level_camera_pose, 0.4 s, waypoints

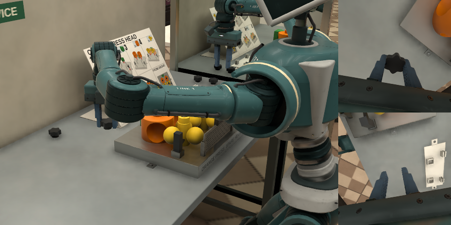R 195 435 1433, 1 100 0, -85 1 52, 31. L -174 513 1090, -1 100 0, 99 1 -16, 35. Base. Camera 644, 0 40 92, 100 -1 0
R549609608501600500415501552031 L456628523499600500599501484035 B500500500

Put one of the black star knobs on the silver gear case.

R549609608501600500415501553031 L481623528500600501596500528025
